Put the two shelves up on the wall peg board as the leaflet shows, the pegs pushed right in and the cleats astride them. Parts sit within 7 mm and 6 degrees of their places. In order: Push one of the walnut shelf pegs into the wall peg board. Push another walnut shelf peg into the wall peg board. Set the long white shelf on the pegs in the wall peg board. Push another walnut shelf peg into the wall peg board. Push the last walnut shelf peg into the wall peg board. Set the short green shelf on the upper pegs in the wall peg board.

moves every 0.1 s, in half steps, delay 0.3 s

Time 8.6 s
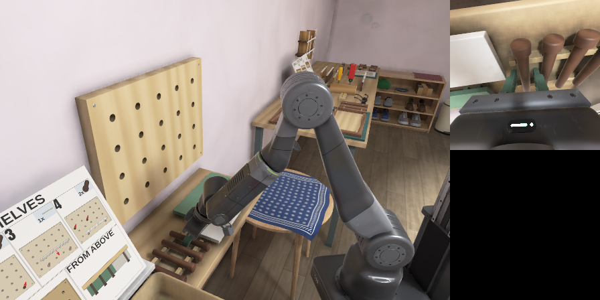C528 R475684434460591511456492410029e545554406

R503472500
R502446501
R492426514502500501500
R483416530503500500500
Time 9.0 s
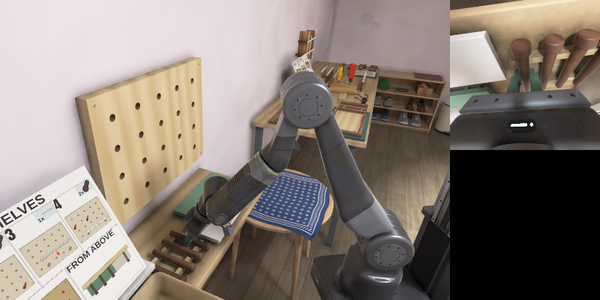C528 R475684434460591511456492410019e545554406

R474412543504500498500
R468412551504500498500
R461424551504500498500
R456440547504500498500
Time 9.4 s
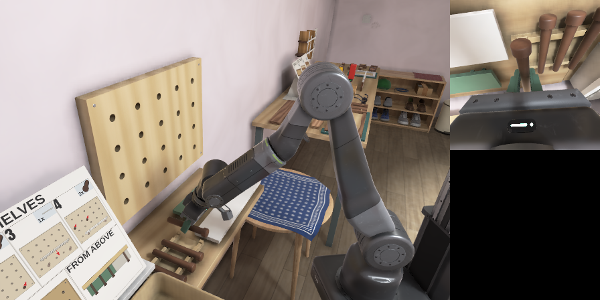C528 R473669438460591512456493410019e554549406

R456462537
R462482525
R479494512
hold
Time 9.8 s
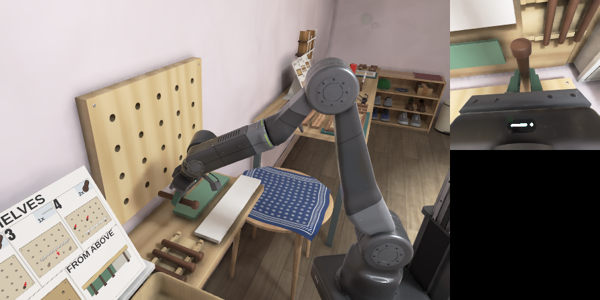C528 R464653449462591514456496410019e557548409

R501496498502500501500
hold
hold
R493498503
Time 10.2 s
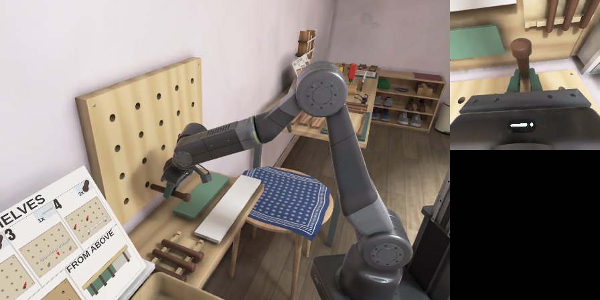C528 R459651452462591515456496410019e554550411

R485496507
R481496509
R481498509
R477498511
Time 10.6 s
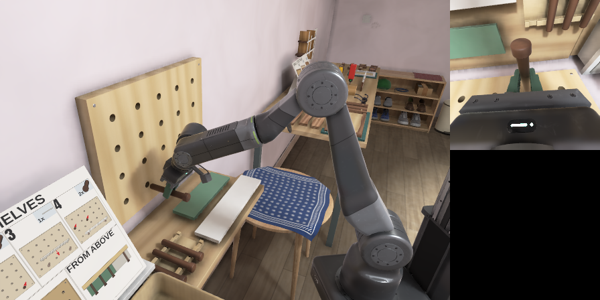C528 R458651453462591515456497410019e553550411

R472498512
R471498513
R475498511
R485498507
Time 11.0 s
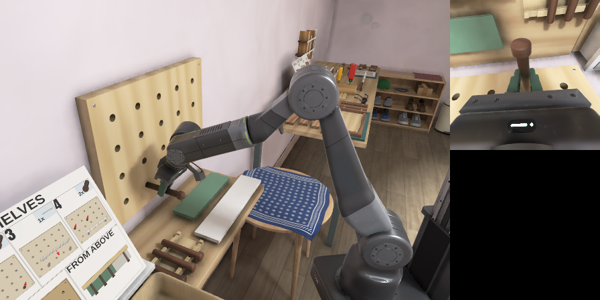C528 R453650455462591515456497410019e549552412

hold
hold
R500496500500500503515
hold
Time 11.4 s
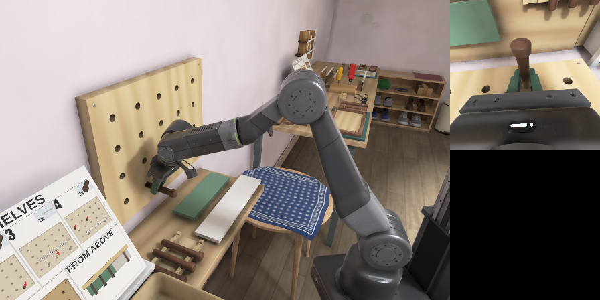C528 R448651457462591515456497410019e545555414

hold
hold
R503498500
hold
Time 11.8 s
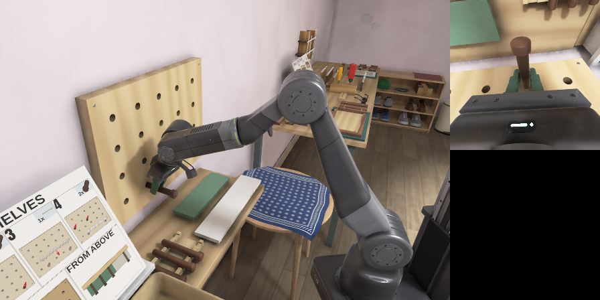C528 R448650458462591515456496410032e545555414

R508486496
R520466492
R543456482
R568460468
R578470450
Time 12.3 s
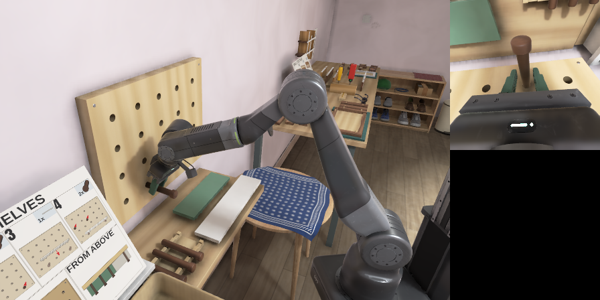C528 R448649458461591515456496410034e546555413

R571482433497500500500
R558508426494500501500
R547544428494500501500
R538570434496500502500
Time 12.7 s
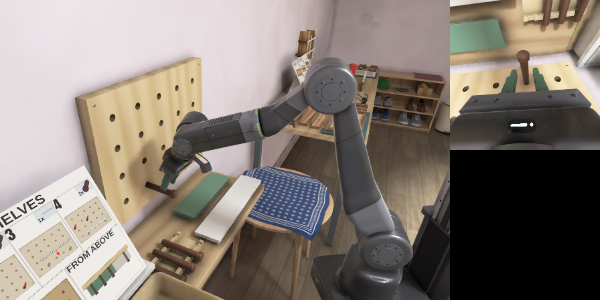C528 R461641451461591515456496410034e559546409

R533582440495500504500
R531586446493500503500
R529584449494500501500
R518574461496500502500
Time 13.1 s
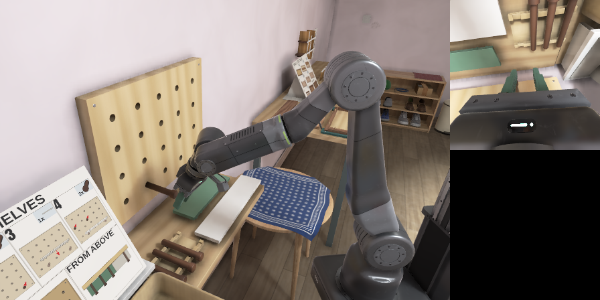C528 R471650435460591512456493410034e566543403

R505558479
R496536492
hold
hold
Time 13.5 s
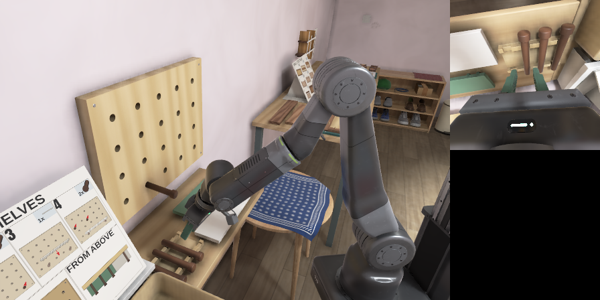C528 R476669424458590509456488411034e557547401

hold
hold
R493514503
R486530505
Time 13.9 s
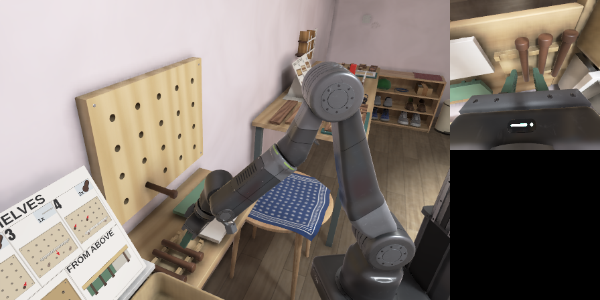C528 R475673423458590509456488411034e555548401

R482538504
R483538503
R486532502
R489524502
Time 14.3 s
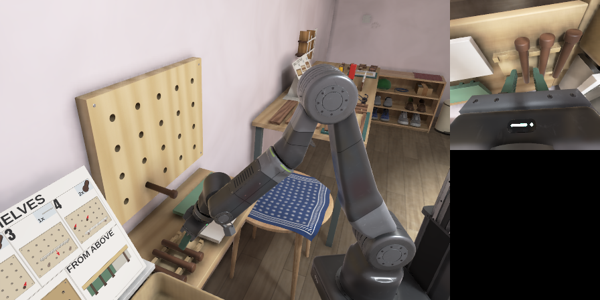C528 R473677424458590509456488411034e549551401

R494512501
hold
hold
R503498500499500502466
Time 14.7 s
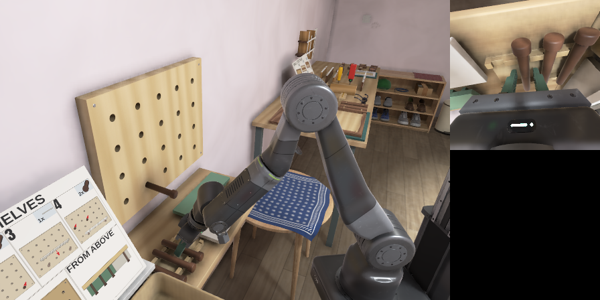C528 R470683425458590509456488411034e544555402

hold
hold
hold
R503494500
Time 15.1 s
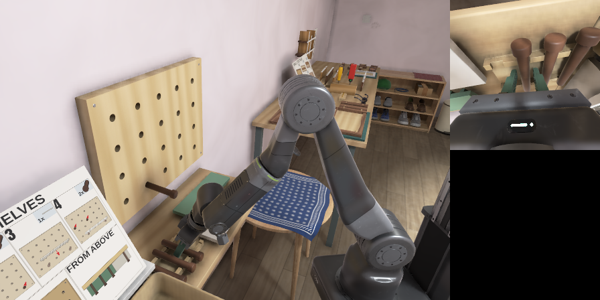C528 R470684425458590508456488411034e544555402

R503474500
R505452506
R513444529504500498500
R519448558505500496500
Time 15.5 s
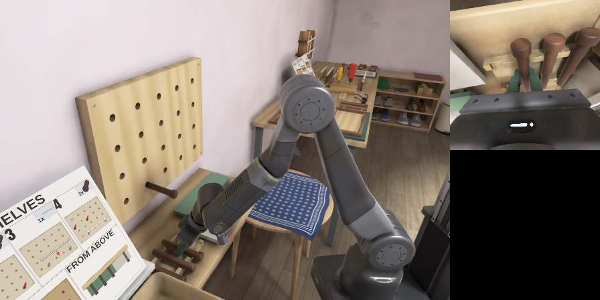C528 R470684424458590508456487411019e544555402

R525458582505500496500
R528468594507500497500
R528474597508500496500
R530474598508500496500
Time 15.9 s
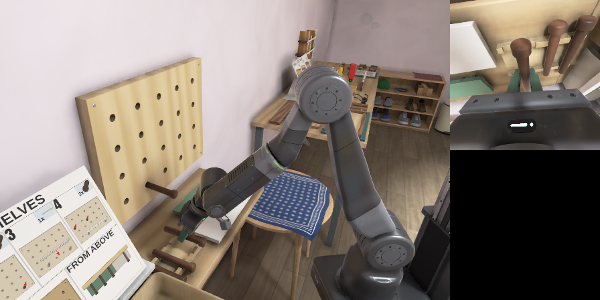C528 R473673431459591510456490411019e553549404

R530474598508500496500
R531474597510500497500
R530474596510500497500
R528472597508502496500
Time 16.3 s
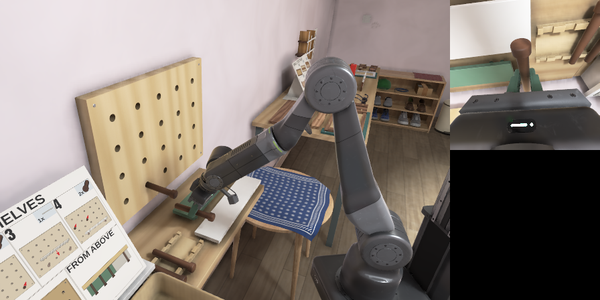C528 R479667452461591514457495410019e558547412

R528474597508502496500
R530474596507500497500
R530474596507500497500
R530474598508500496500
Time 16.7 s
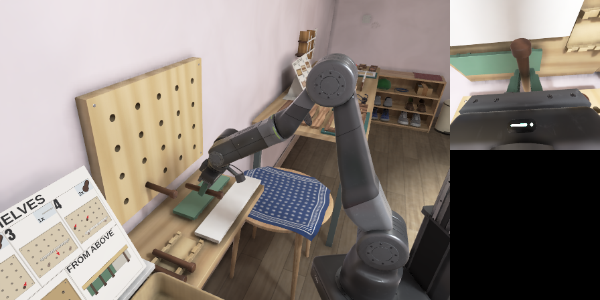C528 R485661474464591519456501410019e562547419

R528474597510500497500
R526472593510502497500
R516476588508502496500
R500480579505500496500
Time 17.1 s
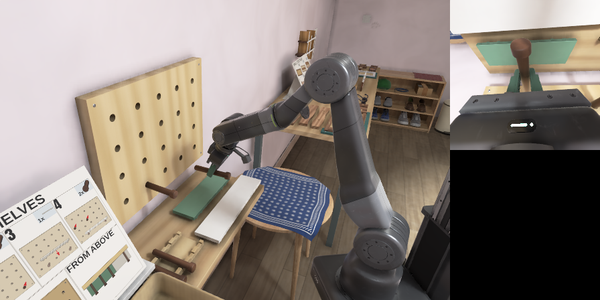C528 R492656496466591523457507410019e564548427

R485488555
R475494531503500500500
R482496514
hold
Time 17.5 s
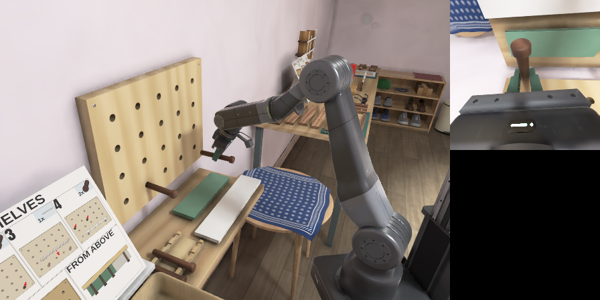C528 R495651516468591528457512411019e563551435

hold
hold
hold
hold
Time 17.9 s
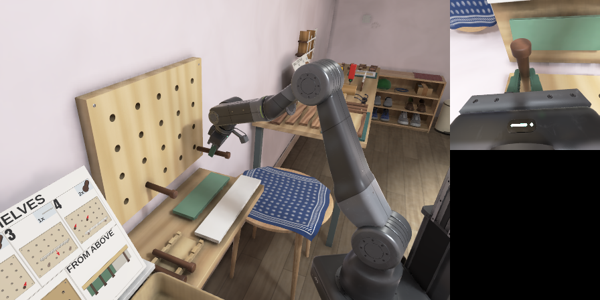C528 R492650520469590529457514411019e560554438

hold
R501496496
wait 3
R493498503
R485500507
